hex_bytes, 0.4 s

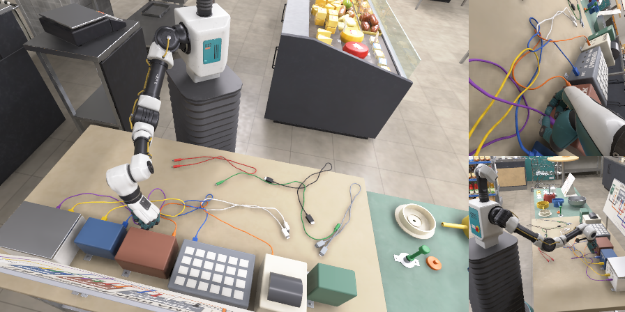R -266 871 409, -30 92 -26, 95 26 -19, 0, tips 18 38 107, 19 54 109, 6 44 67, -10 41 60, -21 40 54. Base. Camera 910, 5 75 66, 100 -7 0

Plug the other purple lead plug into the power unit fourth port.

7DC81F8058096C77FCFFF80181B7EE7FF7E07E78007FF7D37F480C7D47FC8077EC800800800
